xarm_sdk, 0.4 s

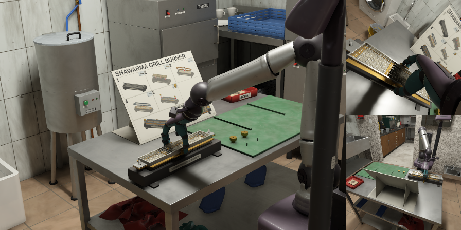R 517 167 73, 0 0 -100, 99 13 0, 74, tips 14 2 124, 24 91 125, 6 91 126, -10 43 55, -22 41 51. Base. Camera -673 1020 751, 76 -54 -36, -59 -80 -5
arm.set_servo_cartesian([516.9, 166.6, 73.1, 179.9, -0.1, 97.2])
arm.set_gripper_position(654)
arm.move_thumb(14.5, 2.5, 124.3)
arm.move_index(23.6, 91.3, 125.5)
arm.move_middle(6.3, 91.4, 125.6)
arm.move_ring(-10.4, 43.3, 55.5)
arm.move_little(-21.9, 41.5, 50.7)
base.move(0.0, 0.0, 0.0)

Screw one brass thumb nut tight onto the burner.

arm.set_servo_cartesian([516.6, 166.6, 72.8, 180.0, -0.1, 97.2])
arm.set_gripper_position(752)
arm.move_thumb(14.5, -4.0, 124.4)
arm.move_index(23.7, 96.0, 125.1)
arm.move_middle(6.3, 97.3, 125.7)
arm.move_ring(-10.3, 40.9, 62.0)
arm.move_little(-21.5, 39.7, 56.7)
base.move(-0.1, 0.0, 0.0)
